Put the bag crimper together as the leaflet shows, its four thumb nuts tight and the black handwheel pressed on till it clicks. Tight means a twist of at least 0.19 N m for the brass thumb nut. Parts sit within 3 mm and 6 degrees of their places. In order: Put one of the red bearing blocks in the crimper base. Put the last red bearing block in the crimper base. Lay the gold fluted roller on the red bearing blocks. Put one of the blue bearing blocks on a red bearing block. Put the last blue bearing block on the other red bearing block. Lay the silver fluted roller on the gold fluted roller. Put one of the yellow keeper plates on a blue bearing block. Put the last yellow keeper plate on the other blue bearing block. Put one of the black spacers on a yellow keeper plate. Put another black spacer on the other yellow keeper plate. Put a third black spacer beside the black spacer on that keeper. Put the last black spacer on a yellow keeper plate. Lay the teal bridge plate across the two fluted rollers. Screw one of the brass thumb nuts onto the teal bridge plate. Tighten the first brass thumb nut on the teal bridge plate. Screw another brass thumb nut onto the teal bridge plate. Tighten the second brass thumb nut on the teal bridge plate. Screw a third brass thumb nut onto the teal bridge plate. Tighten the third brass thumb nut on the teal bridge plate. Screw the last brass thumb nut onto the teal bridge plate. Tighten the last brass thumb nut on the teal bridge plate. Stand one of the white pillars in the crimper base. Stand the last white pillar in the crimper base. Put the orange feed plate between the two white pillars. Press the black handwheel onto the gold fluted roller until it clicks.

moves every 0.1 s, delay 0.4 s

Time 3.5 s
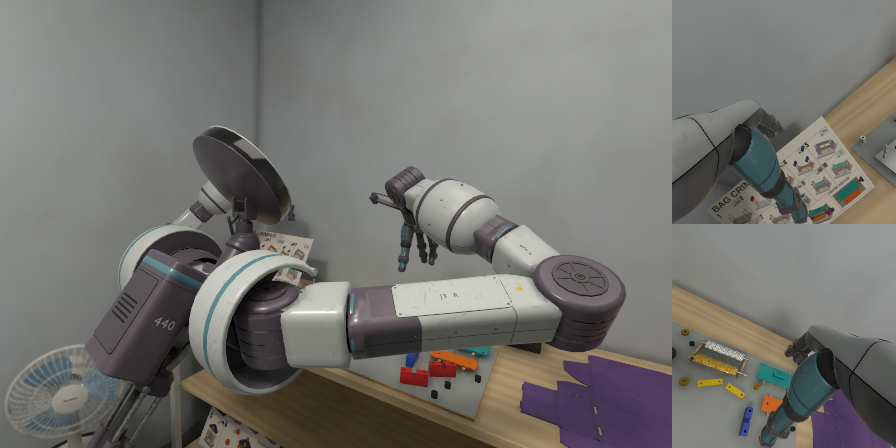C508 R562558495500600500568500574119t521486652i530630654m506630655e595543379 L440546621500600500432500426119t521514652i530370654m506370654e344566566

hold
R500498500 L500498500
R500494500e501502504 L500494500e503499501
R500488500e501501506 L500488499e506496502
R500483500e500497506 L500483499e507492502
R499479499e500492506 L499479499e510489503
R499476499e499488505 L499476500e509486502
R499475500500500499500e499485504 L500475500e509484502
R500477500e498484503 L500477500501500500500e506483501
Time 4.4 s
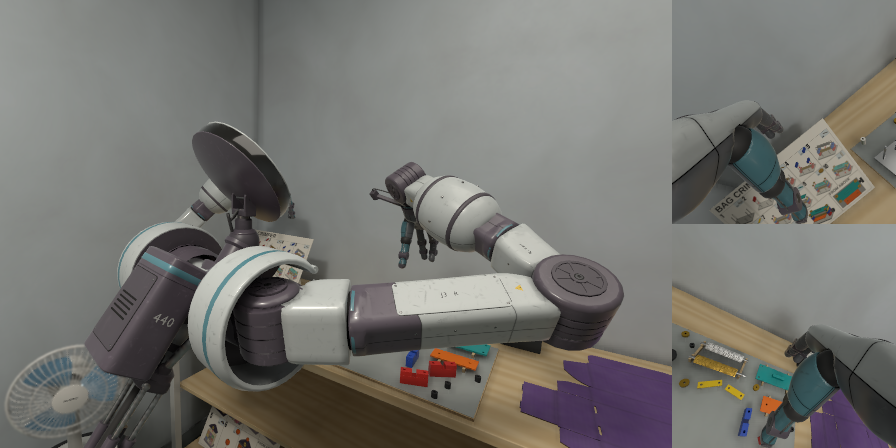C508 R562553495500600500568500574119t521486652i530630654m506630655e595542381 L440542620500600500432500426119t521514652i530370654m506370654e346564567

R500481500e499485502 L501481500e504485500
R500479500e498485502 L500479500e504483500
R500477500e498482501 L500476500e504481500
R500478500e498482500 L500478500e503481500
R500482500e498485500 L500482500e502484499
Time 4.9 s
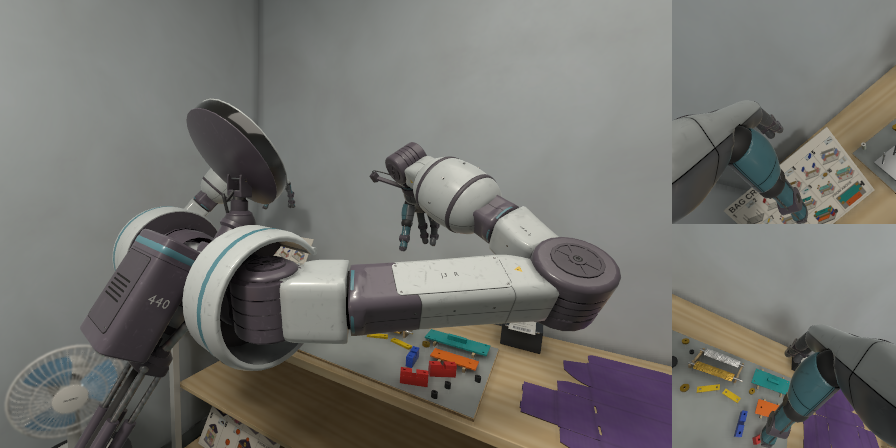C508 R562541494500600500568499574119t521486652i530630654m506630655e595535383 L440530620500600501432500426119t521514652i530370654m506370654e350556568

R500481500e498484500 L500481500e502483499
R500478500501500500500e498481500 L500477500e502480499
R500478500e498481500 L499478500e503481499
R499478500e498480500 L500478499e503481499
R500477500e497479500 L500477499e502480499
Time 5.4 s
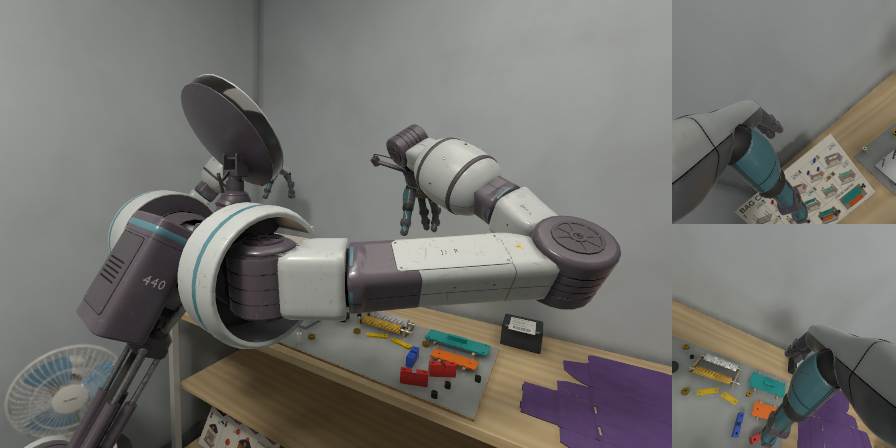C508 R562530494500600500568500574119t521486652i530630654m506630655e594526383 L440518620500600501432501426119t521514652i530370654m506370654e352546568

R500479500e497481500 L500479500e502481499
R500481500e497482500 L500481500e501483498
R500481500e497481499 L500481500e500482497
R500479500e496479498 L499479500e500480497
R500478499e496478498 L499478500e501479497
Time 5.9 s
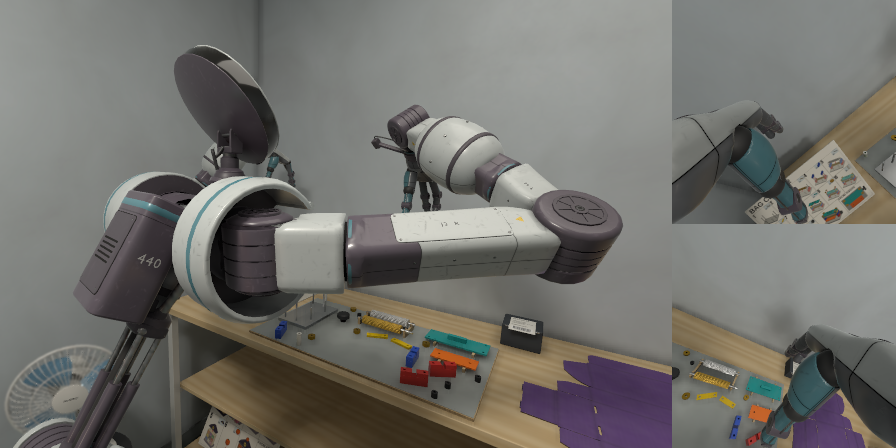C508 R562518494500600501568499574119t521486652i530630654m506630655e592516383 L440506620500600501432501426119t521514652i530370654m506370654e353536568

R500479499e496479497 L500479500e501480497
R500483500e496482498 L501483500e501483497
R500485501e496484498 L501485500e502485496
R501488501e495483496 L501488501e499484494
R501493501499500500500e495486495 L501493502e498487494
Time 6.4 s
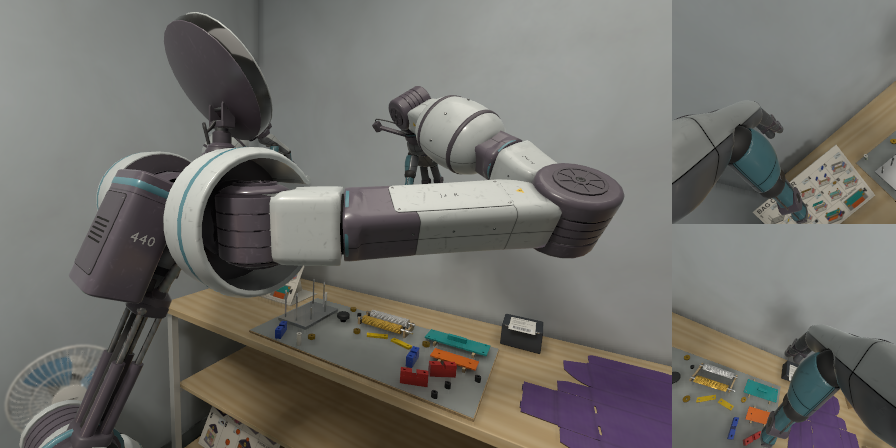C508 R562507494500600501568499574119t521486652i530630654m506630655e590505382 L439496620500600501433501426119t521514652i530370654m506370654e354525566

R501501501e497496498 L501501501499500500500e501496497
Re500503501 L501503501
hold
hold
hold
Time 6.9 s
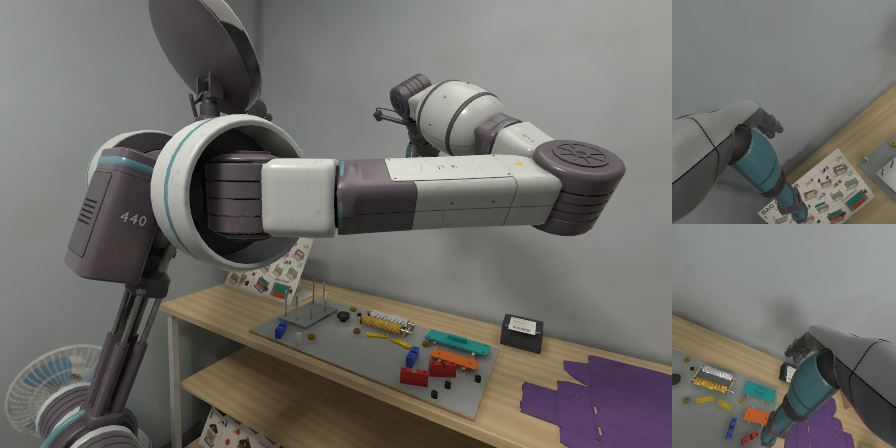C508 R562503494500600500568500574119t521486652i530630654m506630655e588498381 L440491620500600500433500426119t521514652i530370654m506370654e354519564

R498511495500498500500t500501500i500499500m500499500
R497526491500496500500t500504501i500496501m500496500 L499499499
R498541486500494501500t500507501i500493501m500492500
R499547484501493501500t500509501i500491501m500490500
R498551483501493500500t500510500i500490500m500489500
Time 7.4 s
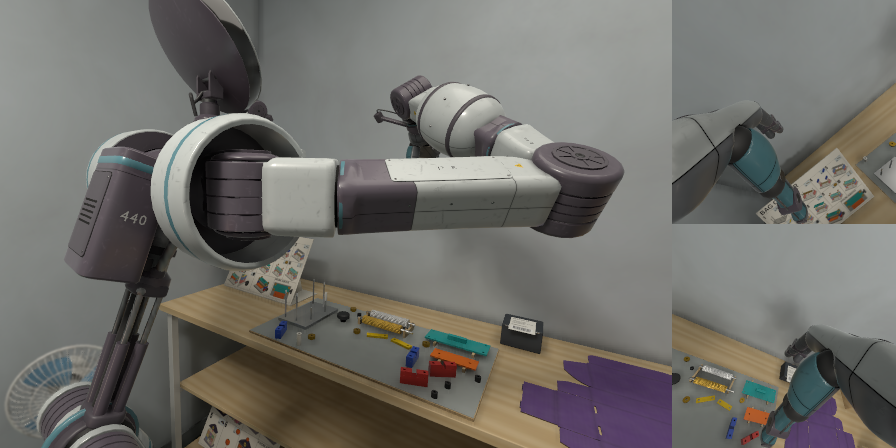C508 R562506494500600500566500575119t521487652i530629654m506630654e588500380 L440492621500600500433500426119t521514652i530370654m506370654e354519564

R497551482500493500500t500511500i500490500m500489500
R496551483500492501500t500511500i500490500m500489500
R497551483500492501500t500511500i500490500m500489500
R497551483500493500500t500511500i500489500m500489500e491513462
R498551483501493500500t500511500i500489500m500489500
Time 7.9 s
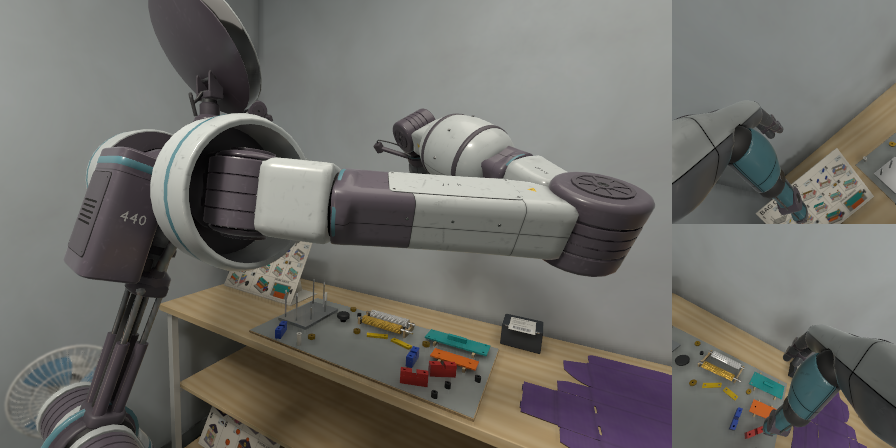C508 R561529486500600500558500582095t522500653i530615655m506616654e587512363 L440492621500600500432500426119t521514652i530370654m506370654e354519564

R497551483501492501500t500511500i500489500m500489500
R497552483500492501500t500510500i500489500m500489500
R497552484500493500500t500509500i500489500m500489500
R497552484501493500500t500509500i500494500m500494500
R497551483501493501500t500508500i500494500m500495500
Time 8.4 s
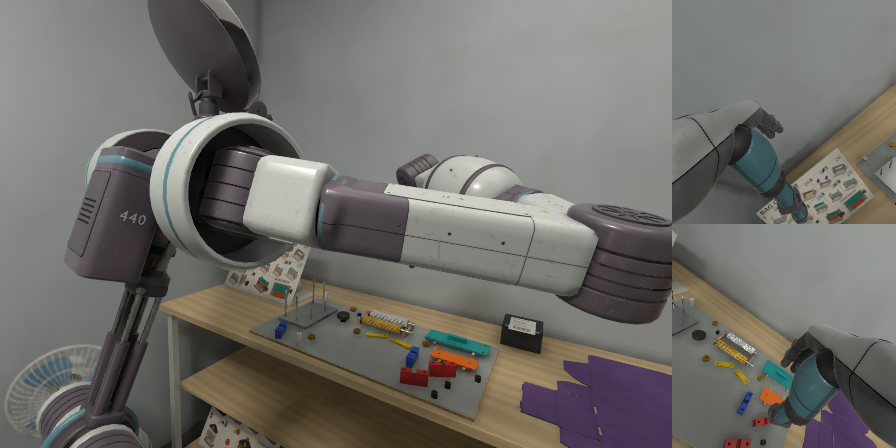C508 R560556478500600500545500589061t522517653i530599655m506599655e582520345 L440492621500600500433500426119t521514652i530370654m506370654e354519564

R498551483500492501500t500500499m500499500
R498551484500492500500t501509498i500490498m500494499
R497552484501493500500t500501500i500498500m500497500e491504484
R497552484501493500500t500502500i500498499m500499499e492504486
R498550484500493500500t500511498i500494498m500496499e494504489
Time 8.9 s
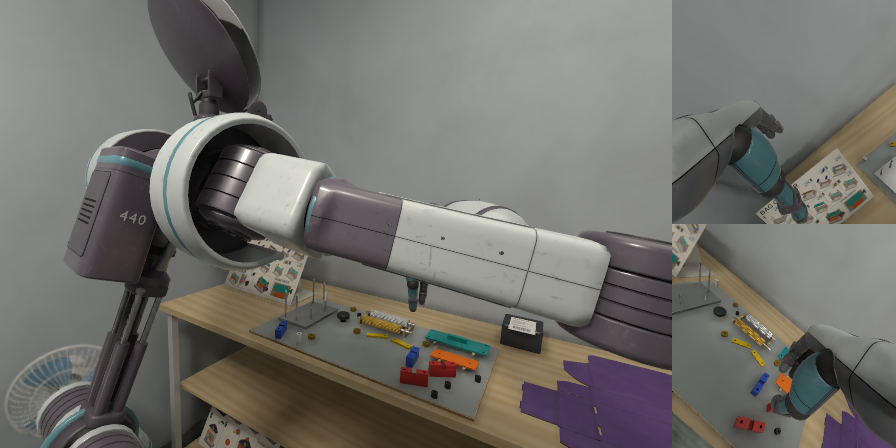C508 R558584469499600500533500595038t522529653i530587655m506588655e577524332 L440491621500600500433500426119t521514652i530370654m506370654e354519564

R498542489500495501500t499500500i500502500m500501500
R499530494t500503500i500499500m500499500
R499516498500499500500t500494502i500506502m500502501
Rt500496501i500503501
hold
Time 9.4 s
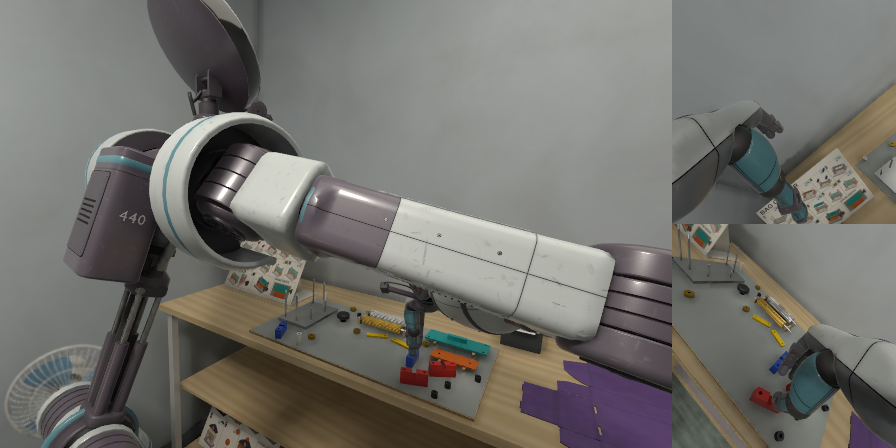C508 R557610461499600500521500598024t522537651i530579653m506583653e574527326 L440492621500600500433500426119t521514652i530370654m506370654e354519564

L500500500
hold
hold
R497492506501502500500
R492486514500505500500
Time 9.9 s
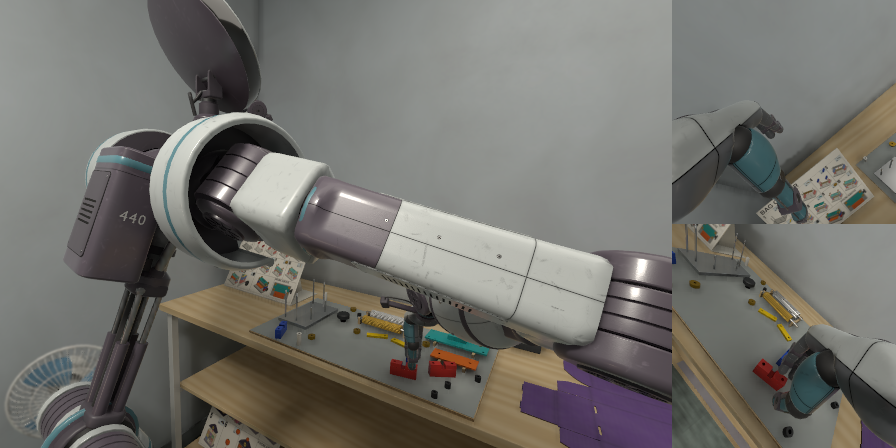C508 R557614460499600500520500598033t521531653i530585655m506585654e573529326 L440491621500600500433500426119t521514652i530370654m506370654e354519564

R483490527500509499500
R478501535500511499500
R481510530500509500500
R489513519500506500500
R495510508500503499500
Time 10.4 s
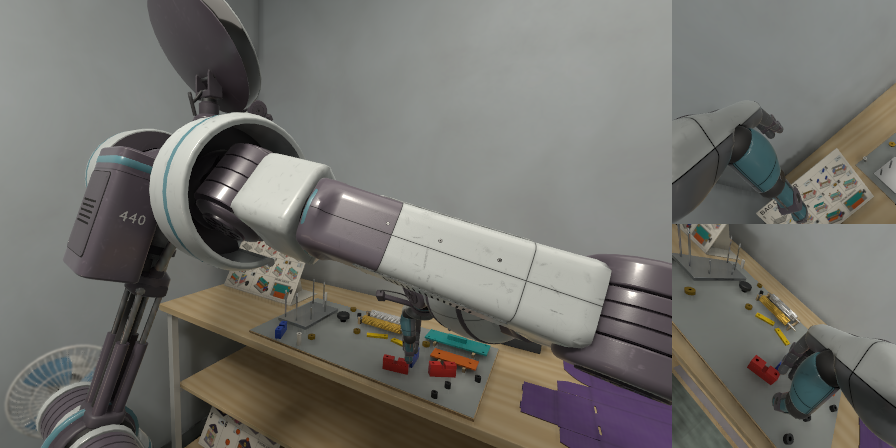C508 R553610466499600501527500596034t521531653i530585655m506585654e575532331 L440491620500600500433500426119t521514652i530370654m506370654e354519564

hold
hold
hold
R498506502
R497512504
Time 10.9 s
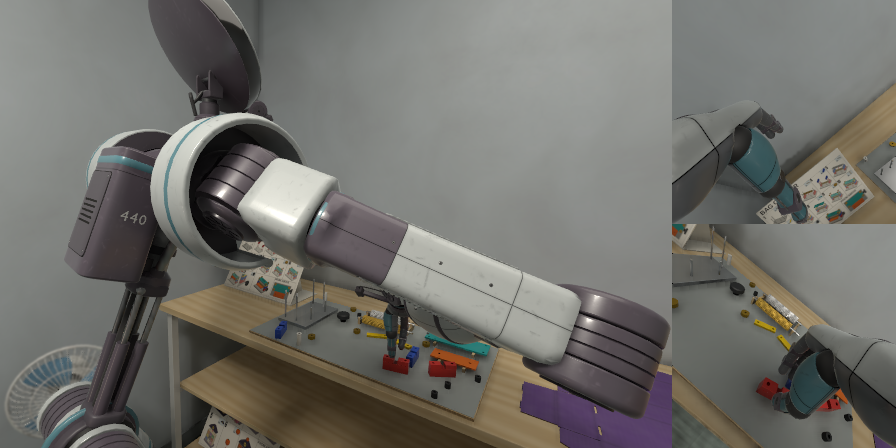C508 R547615475500600500536500593034t521531653i530585655m506585654e576543342 L440491621500600500433500426119t521514652i530370654m506370654e354519564

R498519503
R499523502499500500500
R499522500
R500516500500500500500e499504502
R500508500
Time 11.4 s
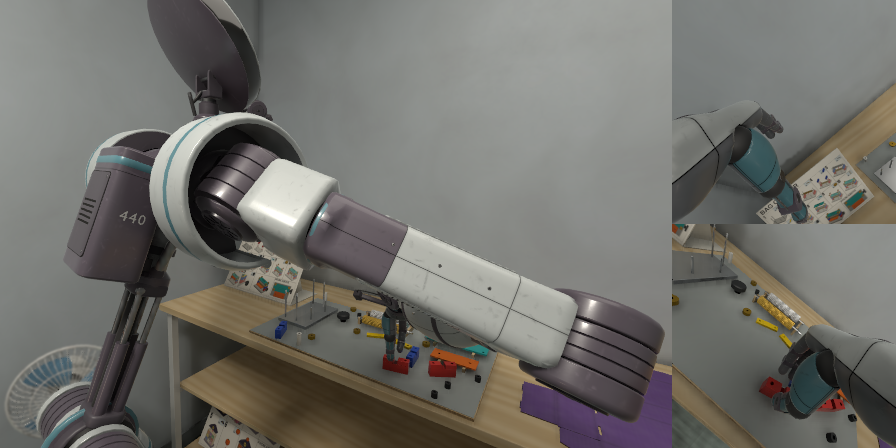C508 R547619476500600500536500593034t521531653i530585655m506585654e576545343 L440492621500600500433500426119t521514652i530370654m506370654e354519564

hold
hold
hold
Rt500502500i500498500m500499500
Rt500505500i500495500m500495500
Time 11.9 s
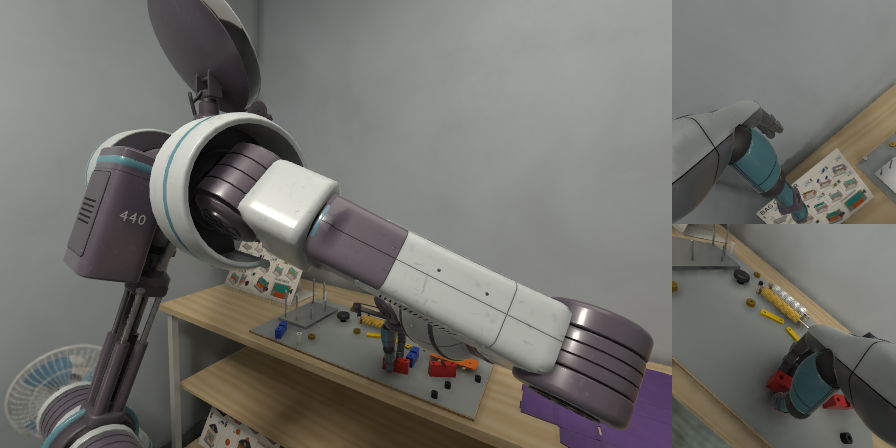C508 R546626476500600500536500593034t521531653i530585655m506585654e575548345 L440491621500600500433500426119t521514652i530370654m506370654e354519564

Rt500505500i500495500
Rt500504500i500494500m500495500
Rt500504500i500494500m500495500
Ri500494500m500495500
Rt500504500i500494500m500495500
Rt500499500i500499500m500495500
Rt500503499i500497499m500499499
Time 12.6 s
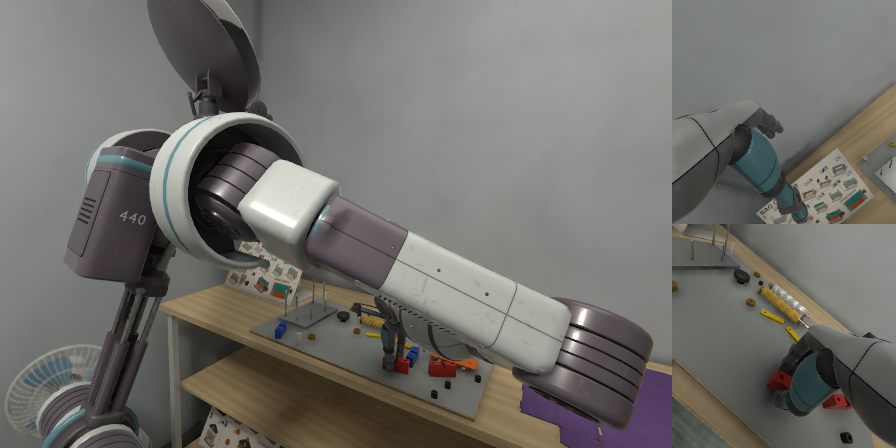C508 R546626476500600500536500593023t522536653i530579655m506579654e575548345 L440491621500600500433500426119t521514652i530370654m506370654e354519564

Rt501511497i500493497m500498498
Rt502518495i500489496m500497498
Rt502519494i500488496m500495498
R499498501
R495489504i499488496m500494498
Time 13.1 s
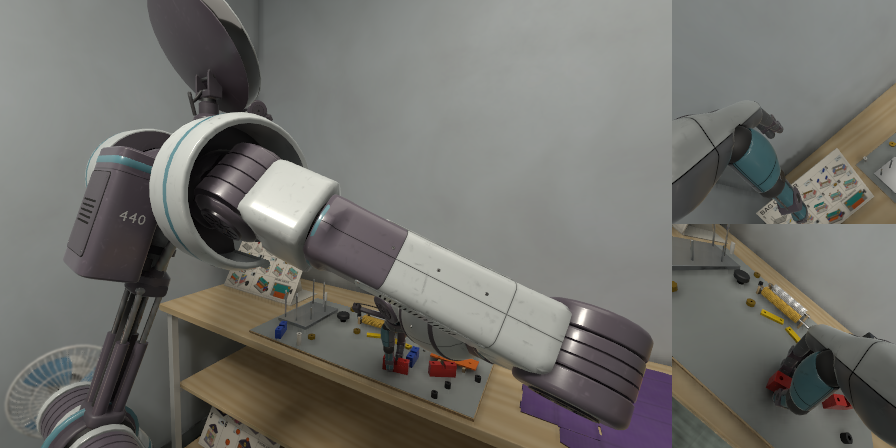C508 R546626476500600500536500593017t522537653i530574655m506575654e575548345 L440491621500600500433500426119t521514652i530370654m506370654e354519564

R490480510500501500500
R479477520500502500500
R468480528500502500500
R462483533500502500500
R461484534500503500500
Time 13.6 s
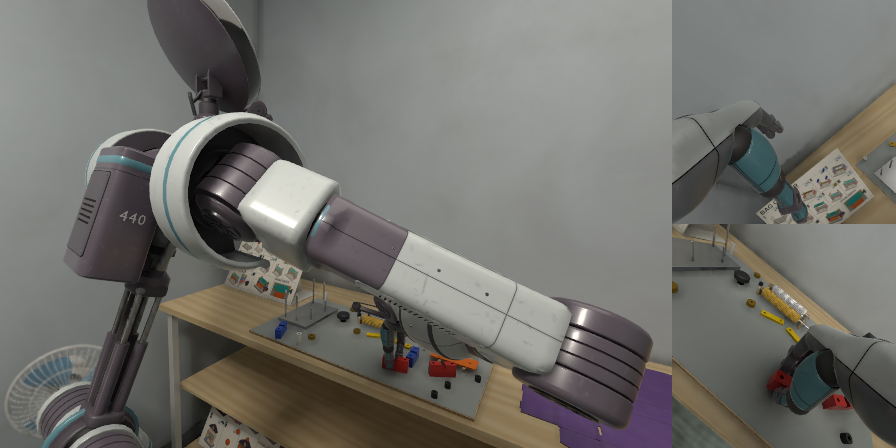C508 R545622478500600500537500593015t522539652i530574655m506575654e576548347 L440491620500600500433500426119t521514652i530370654m506370654e354519564

R462484534500503500500
R462484533500503500500e496518558
R462484533500503499500
R462484533499502499500
R462484534499502500500
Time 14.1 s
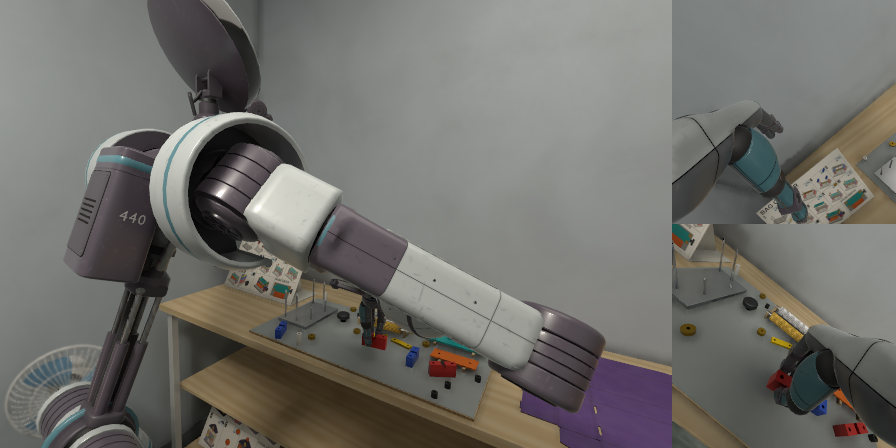C508 R526613494499600500541500591014t522539652i530574655m505575654e575559370 L440492621500600500433500426119t521514652i530370654m506370654e354519564

R462484534500503500500
R461484533500503500500
R462484533500503500500
R462484533500502500500e481496559
R462484534500502499500e488476562
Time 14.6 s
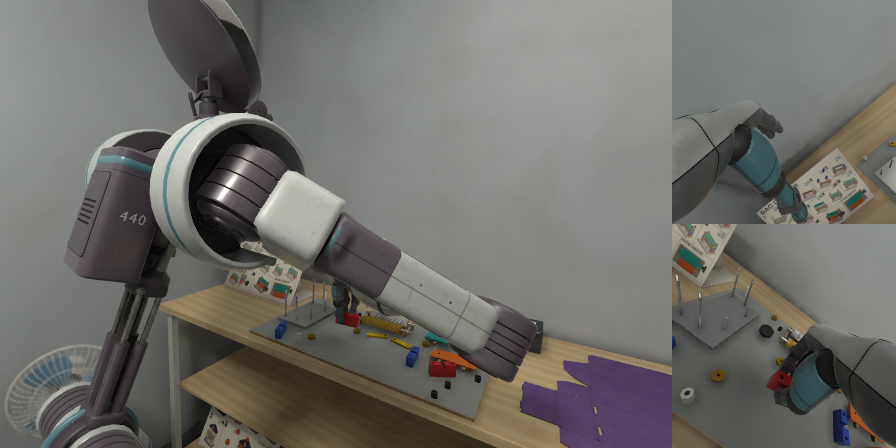C508 R508605510499600500545501589014t522539652i530574655m505575654e570566401 L440491621500600500433500426119t521514652i530370654m506370654e355519564

R462483534501503499500e492457565
R462484533500503500500e492448565
R462485533500503501500e488445563
R462485533500502500500e480455557
R462486533500502500500e473463551
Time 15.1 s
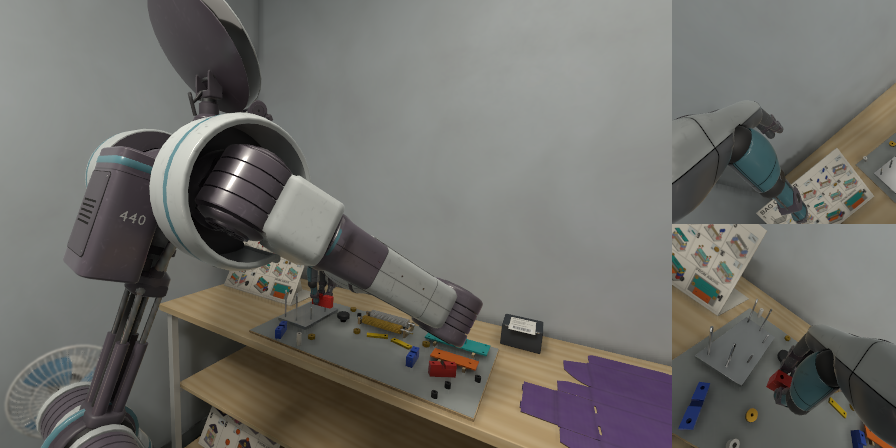C508 R485596529500600500550500587014t522539652i530574655m505575654e561559433 L440491621500600500433500426119t521514652i530370654m506370654e354519564

R464492531500502501500e470472544
R475505522500502500500e478488527
R488516511
R497514503t501517495
R500505499501500501500
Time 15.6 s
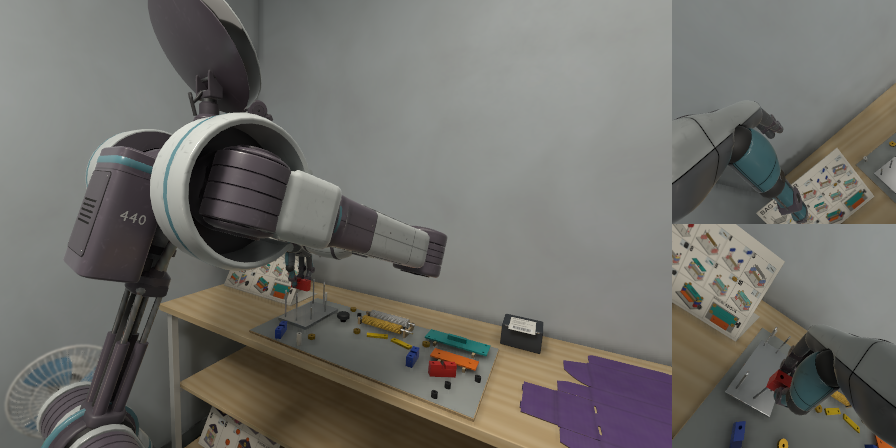C508 R467590544500600500554500584014t522539652i530574655m505575654e549536462 L440491621500600500433500426119t521514652i530370654m506370654e354519564

hold
hold
hold
R500500501501500500500
R501501501501500499500
